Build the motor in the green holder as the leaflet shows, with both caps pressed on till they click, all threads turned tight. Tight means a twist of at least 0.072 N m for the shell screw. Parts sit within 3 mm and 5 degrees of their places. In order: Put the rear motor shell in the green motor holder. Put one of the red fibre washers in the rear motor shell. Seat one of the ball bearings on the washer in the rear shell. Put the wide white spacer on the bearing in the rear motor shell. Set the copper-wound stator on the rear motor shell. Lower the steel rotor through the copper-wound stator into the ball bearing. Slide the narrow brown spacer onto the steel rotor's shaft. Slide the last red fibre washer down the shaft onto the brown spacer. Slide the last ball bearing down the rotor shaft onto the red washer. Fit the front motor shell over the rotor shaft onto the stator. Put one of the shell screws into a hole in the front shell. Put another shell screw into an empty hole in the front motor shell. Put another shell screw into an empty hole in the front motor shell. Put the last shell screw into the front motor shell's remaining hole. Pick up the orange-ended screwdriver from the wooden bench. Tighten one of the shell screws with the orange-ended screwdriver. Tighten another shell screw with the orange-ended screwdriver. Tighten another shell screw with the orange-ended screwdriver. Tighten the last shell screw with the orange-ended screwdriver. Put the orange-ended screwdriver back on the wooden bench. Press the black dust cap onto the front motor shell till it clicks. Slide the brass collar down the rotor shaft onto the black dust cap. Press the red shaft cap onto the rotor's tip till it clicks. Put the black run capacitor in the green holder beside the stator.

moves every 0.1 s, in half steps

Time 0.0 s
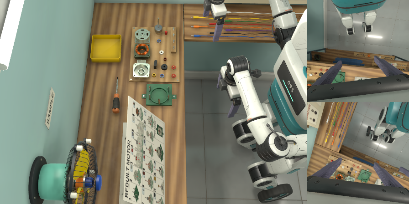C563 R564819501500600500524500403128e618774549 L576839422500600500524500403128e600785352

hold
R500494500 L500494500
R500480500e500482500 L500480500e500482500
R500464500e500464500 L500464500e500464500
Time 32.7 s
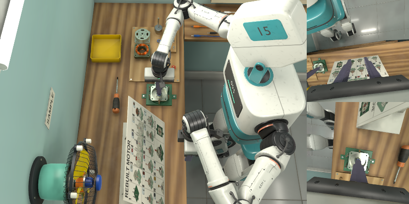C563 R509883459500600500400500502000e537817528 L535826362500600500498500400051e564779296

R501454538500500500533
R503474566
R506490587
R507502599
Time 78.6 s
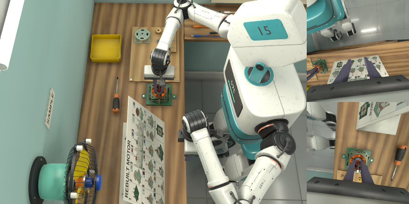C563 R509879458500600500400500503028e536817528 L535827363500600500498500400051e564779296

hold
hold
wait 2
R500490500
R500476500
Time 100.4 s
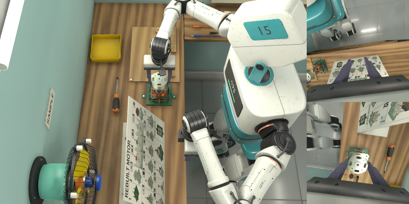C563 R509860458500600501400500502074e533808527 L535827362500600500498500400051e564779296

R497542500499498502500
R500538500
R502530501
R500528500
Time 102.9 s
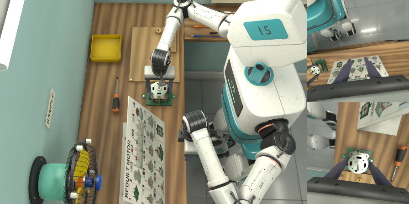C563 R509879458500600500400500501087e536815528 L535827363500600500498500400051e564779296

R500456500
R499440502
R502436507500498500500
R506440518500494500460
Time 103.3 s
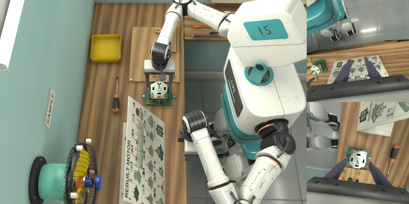C563 R509867459500600500400500500087e535811528 L535827362500600500498500400051e564779296

R513458543501486498460
R521478568501478498460
R528496587500472500460
R531512596500468500460
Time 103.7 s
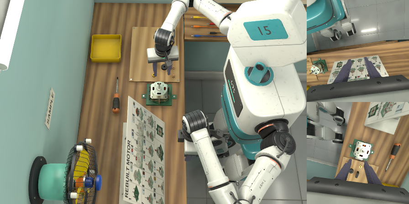C563 R513862472500600500401500485047e546806539 L535827362500600500498500400051e564779296

R533524597500466500500
R531534596501466498500
R528538596501468498500
R528538596501466498500
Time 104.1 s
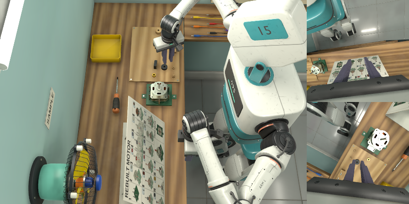C563 R520868493500600500408500461020e568800551 L535827363500600500498500400051e564779296

R530538594500466500500
R530540594500466500500e586466514
R529538591500468500500e575470504
R526534586500470500500
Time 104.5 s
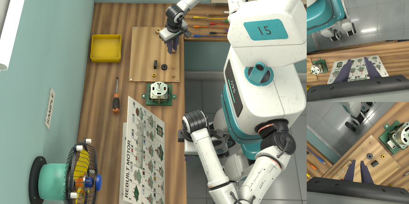C563 R526877514500600499420499440020e588792554 L535827363500600500498500400051e564779296

R520526565501476498500
R513516540503484500500
R506508518
hold
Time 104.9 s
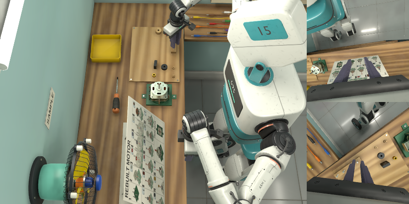C563 R529881524500600500429500430020e594789553 L535827363500600500498500400051e564779296

R500500500500500500500
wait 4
R500508500
R500516500
R499522502
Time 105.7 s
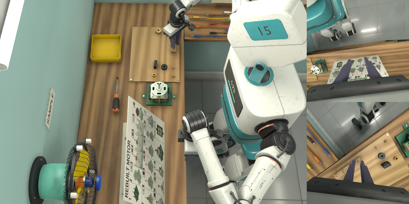C563 R529883524500600500429500430020e593789554 L535827363500600500498500400051e564779296

R502524501
R502522501
R500514500
R498508499
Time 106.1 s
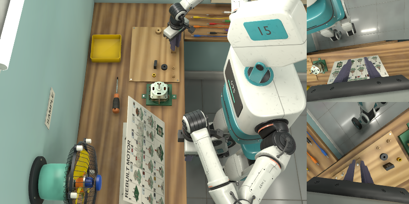C563 R529887524500600500429500430020e592790554 L535827363500600500498500400051e564779296

hold
R500500500
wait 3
R500500500500500500480
hold
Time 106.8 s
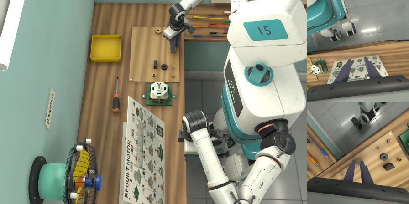C563 R529887524500600500429500430019e591790554 L535827363500600500498500400051e564779296

hold
hold
hold
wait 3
R500488500
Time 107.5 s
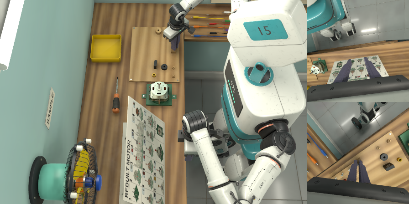C563 R529887524500600500429500430008e591790554 L535827363500600500498500400051e564779296

R500476500
R498460493
R497448482
R494450455
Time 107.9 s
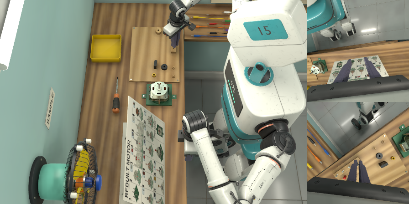C563 R529878521500600500428500430008e593789553 L535827363500600500498500400051e564779296

R489460430
R485470410
R484474399
R482476395
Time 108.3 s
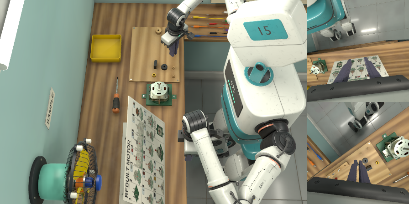C563 R526871501500600501429500430008e581795553 L535827363500600500498500400051e564779296

R484476396
R485478395
R484478393e389538457
R484484393e387532442
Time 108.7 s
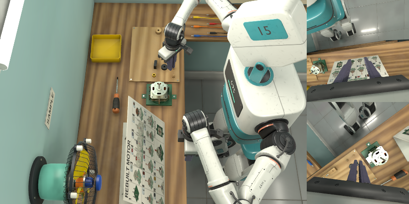C563 R522866478500600501429500430008e558805546 L535827363500600500498500400051e564779296

R484490393e393530434
R484496393e399530421
R484500396e410522417
R488510413
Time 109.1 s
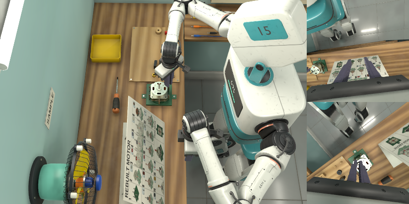C563 R519866455500600501429501430008e536810529 L535827362500600500498500400051e564779296

R490520436
R494524464
R498520487
R501512498
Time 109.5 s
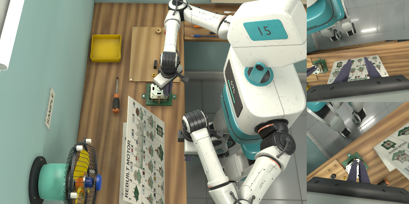C563 R518870449500600500429500430008e530814522 L535826363500600500498500400051e564779296

R500504500
hold
hold
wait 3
R500512500
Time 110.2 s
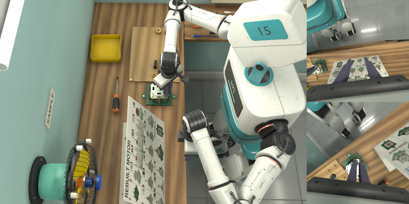C563 R518870449500600500429500430008e530814522 L535827363500600500498500400051e564779296

R500522503
R500526503
R500526500
R500526500
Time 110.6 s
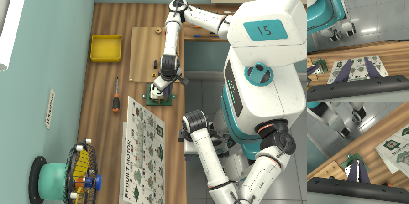C563 R518876449500600500429500430008e531816522 L535827363500600500498500400051e564779296

R500526500
R500524500
R500518500
hold
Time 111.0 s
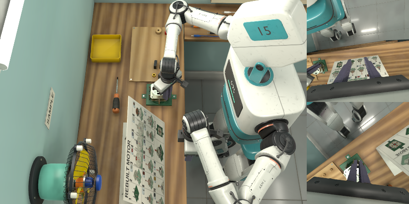C563 R518881449500600500429500430008e532818522 L535827363500600500498500400051e564779296

R500502500
hold
hold
R500500500500500500510
R500500500500500500506
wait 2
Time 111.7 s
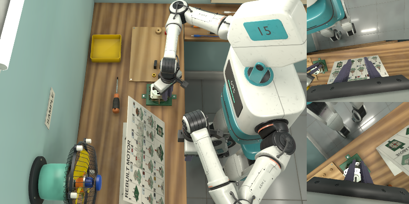C563 R518881449500600500429500430014e532818522 L535827363500600500498500400051e564779296

hold
hold
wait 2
R500488500
R500476500
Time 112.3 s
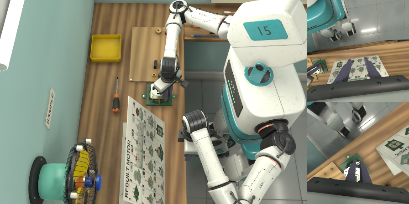C563 R518879449500600500429500430014e532818522 L535827363500600500498500400051e564779296

R499456502500502500500
R500440506500504500506
R503436515500512500500
R504442530500522500500
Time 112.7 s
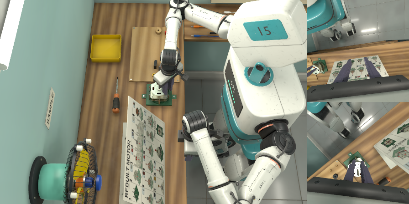C563 R518866451499600500424500435020e531813523 L535827362500600500498500400051e564779296

R506456545500530500500
R507474559501534498500
R508496567501538498500
R507512572500538500500
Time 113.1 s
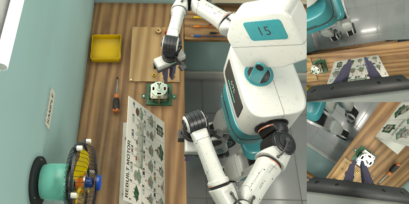C563 R520862464500600500410500457020e539809533 L535827362500600500498500400051e564779296

R507518572500536500500
R508518573500536500500
R508520573500538500500
R508520573500538500500
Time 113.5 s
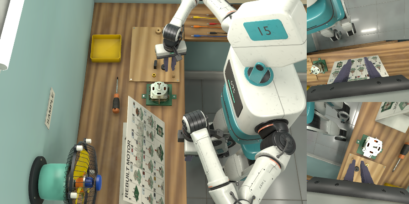C563 R521867480500600500401500485020e556806545 L535827363500600500498500400051e564779296

R508520573501538498500
R510518572501538498500
R508518570500536500500
R508520573500536500500
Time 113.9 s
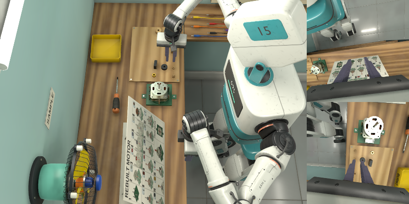C563 R523871496500600500401500513020e571800551 L535827362500600500498500400051e564779296

R508520573500538500500
R508518573500538500500
R508518573502536501500
R507520572502536501500
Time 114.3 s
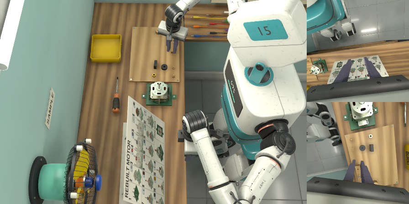C563 R525875512500600500408500540020e584793554 L535827363500600500498500400051e564779296

R507520572500538500500
R508520573500538500500e535488499
R508518570500536500500
R506516563502532501500
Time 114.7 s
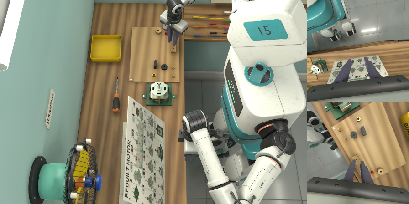C563 R526879528500600499423500564020e593789554 L535826363500600500498500400051e564779296

R506514548503524500500
R505508531501516498500
R501502514500508500500
R500500506
